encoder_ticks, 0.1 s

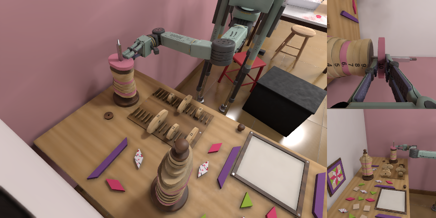R joints -1 96 99 113 -5 -101 -11, 732 -412 223, 99 -17 -2, 2 0 100, 15. Torso joints 593. Base. Camera 1310 16 695, -61 -24 -76, -43 90 6
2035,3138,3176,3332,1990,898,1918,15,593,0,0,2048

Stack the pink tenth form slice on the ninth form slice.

2036,3132,3182,3331,1996,897,1915,8,593,0,0,2048
